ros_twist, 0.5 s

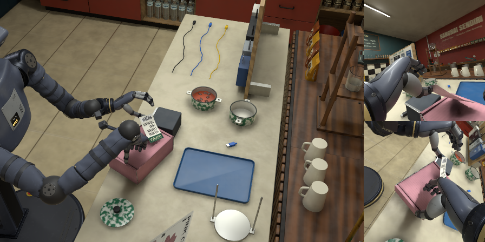R 572 -67 120, -14 -13 -98, 16 97 -16, 68, tips 15 8 125, 21 87 125, 4 94 126, -13 86 122, -28 90 109. L 612 125 180, 88 -5 -46, -44 -42 -79, 44, tips 16 -15 125, 21 -75 126, 4 -74 126, -12 -72 122, -29 -79 110. Base. Camera 834 -1074 1280, -5 72 -69, 100 9 3

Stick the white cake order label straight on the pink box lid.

right_twist: {linear: {x: -0.157, y: -0.044, z: 0.106}, angular: {x: 0.63, y: -0.38, z: -0.01}}
right_gripper: {position: 0.096}
right_thumb: {thumb_x: 0.000, thumb_y: -0.021, thumb_z: -0.003}
right_index: {index_x: 0.000, index_y: 0.022, index_z: -0.002}
right_middle: {middle_x: -0.004, middle_y: 0.003, middle_z: 0.001}
right_ring: {ring_x: 0.000, ring_y: 0.031, ring_z: -0.001}
right_little: {little_x: 0.000, little_y: 0.015, little_z: -0.008}
left_twist: {linear: {x: 0.000, y: 0.000, z: 0.000}, angular: {x: 0.00, y: 0.00, z: 0.00}}
left_gripper: {position: 0.096}
left_thumb: {thumb_x: 0.005, thumb_y: 0.060, thumb_z: -0.013}
left_index: {index_x: 0.000, index_y: -0.045, index_z: -0.002}
left_middle: {middle_x: 0.000, middle_y: -0.053, middle_z: -0.001}
left_ring: {ring_x: 0.000, ring_y: -0.055, ring_z: -0.002}
left_little: {little_x: 0.004, little_y: -0.033, little_z: -0.013}
cmd_vel: {linear: {x: 0.000, y: 0.000}, angular: {z: 0.000}}
